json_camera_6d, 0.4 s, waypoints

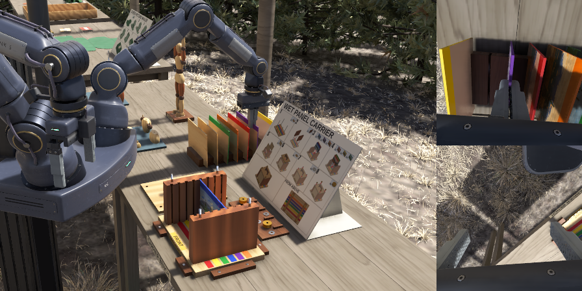R -292 46 1075, -3 91 41, 27 -39 88, 110. L 125 -79 1944, -2 91 41, -91 15 -38, 2. Base. Camera 1629, 2 -91 -41
{"right": {"position": [-0.292, 0.046, 1.075], "rotation": [-0.962, -0.133, 0.238, 0.271, -0.387, 0.881], "gripper": 0.110}, "left": {"position": [0.125, -0.079, 1.944], "rotation": [0.411, 0.382, -0.828, -0.911, 0.151, -0.383], "gripper": 0.002}, "base": [0.000, 0.000, 0.000]}

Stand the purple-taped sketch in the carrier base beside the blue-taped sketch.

{"right": {"position": [-0.292, 0.046, 1.075], "rotation": [-0.962, -0.133, 0.238, 0.271, -0.387, 0.881], "gripper": 0.110}, "left": {"position": [0.123, -0.200, 1.867], "rotation": [0.290, 0.396, -0.871, -0.957, 0.100, -0.273], "gripper": 0.000}, "base": [0.000, 0.000, 0.000]}
